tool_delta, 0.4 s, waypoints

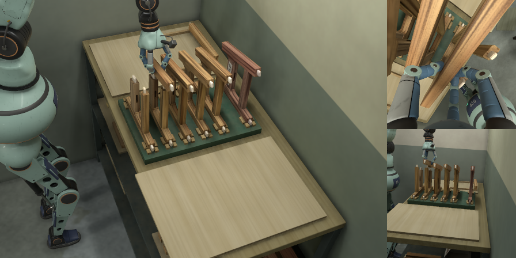R -59 1050 1282, 13 97 -20, -91 4 -40, 17, tips 0 -25 146, 5 11 140, -6 11 140. Base. Camera 1315, 5 72 69, 100 -7 0

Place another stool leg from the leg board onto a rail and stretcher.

R501500510500500500485t500532482i480480481m519481482 B500500500
